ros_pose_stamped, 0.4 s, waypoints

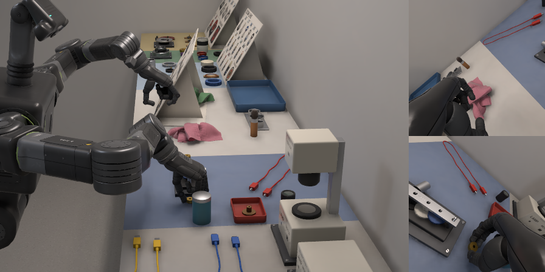R 483 -121 17, 0 0 -100, 100 -2 0, 12, tips 16 30 124, 24 58 125, 7 56 125, -10 40 65, -21 39 58. L 422 304 127, 0 0 -100, -100 2 0, 22, tips 16 -21 107, 16 -73 108, 6 -43 74, -10 -40 66, -21 -39 59. Base. Camera 381 -1491 733, 9 93 -37, 99 -10 0
right_pose: {position: {x: 0.4828, y: -0.1205, z: 0.0167}, orientation: {x: 0.715, y: 0.700, z: 0.001, w: 0.000}}
right_gripper: {position: 0.0120}
right_thumb: {thumb_x: 0.0155, thumb_y: 0.0303, thumb_z: 0.1240}
right_index: {index_x: 0.0236, index_y: 0.0583, index_z: 0.1252}
right_middle: {middle_x: 0.0065, middle_y: 0.0563, middle_z: 0.1252}
right_ring: {ring_x: -0.0095, ring_y: 0.0399, ring_z: 0.0649}
right_little: {little_x: -0.0215, little_y: 0.0392, little_z: 0.0584}
left_pose: {position: {x: 0.4219, y: 0.3037, z: 0.1273}, orientation: {x: 0.700, y: -0.714, z: 0.001, w: 0.001}}
left_gripper: {position: 0.0222}
left_thumb: {thumb_x: 0.0165, thumb_y: -0.0209, thumb_z: 0.1068}
left_index: {index_x: 0.0165, index_y: -0.0729, index_z: 0.1077}
left_middle: {middle_x: 0.0060, middle_y: -0.0435, middle_z: 0.0742}
left_ring: {ring_x: -0.0096, ring_y: -0.0403, ring_z: 0.0658}
left_little: {little_x: -0.0214, little_y: -0.0391, little_z: 0.0595}
base: {forward: 0.0000, left: 0.0000, turn_left: 0.000}

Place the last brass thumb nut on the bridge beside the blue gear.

right_pose: {position: {x: 0.4820, y: -0.1198, z: 0.0365}, orientation: {x: 0.715, y: 0.699, z: 0.001, w: 0.000}}
right_gripper: {position: 0.0000}
right_thumb: {thumb_x: 0.0162, thumb_y: 0.0418, thumb_z: 0.1215}
right_index: {index_x: 0.0226, index_y: 0.0533, index_z: 0.1232}
right_middle: {middle_x: 0.0063, middle_y: 0.0509, middle_z: 0.1225}
right_ring: {ring_x: -0.0095, ring_y: 0.0398, ring_z: 0.0607}
right_little: {little_x: -0.0208, little_y: 0.0392, little_z: 0.0547}
left_pose: {position: {x: 0.4217, y: 0.3037, z: 0.1275}, orientation: {x: 0.700, y: -0.714, z: 0.002, w: 0.001}}
left_gripper: {position: 0.0224}
left_thumb: {thumb_x: 0.0164, thumb_y: -0.0210, thumb_z: 0.1068}
left_index: {index_x: 0.0163, index_y: -0.0729, index_z: 0.1077}
left_middle: {middle_x: 0.0065, middle_y: -0.0438, middle_z: 0.0746}
left_ring: {ring_x: -0.0096, ring_y: -0.0404, ring_z: 0.0660}
left_little: {little_x: -0.0211, little_y: -0.0394, little_z: 0.0586}
